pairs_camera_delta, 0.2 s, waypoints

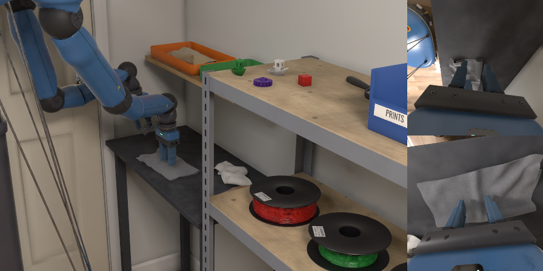R -134 90 2178, 0 93 37, -56 -31 77, 45. L -235 -42 2282, 25 91 34, 84 -38 39, 36. Base. Camera 899, 0 -93 -36

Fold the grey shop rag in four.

R: position x=+16 y=+2 z=-23 rotation rx=+0.5 ry=+1.7 rz=+1.2 | L: position x=+0 y=+0 z=+0 | base forward=+0 left=+0 turn_left=+0.0
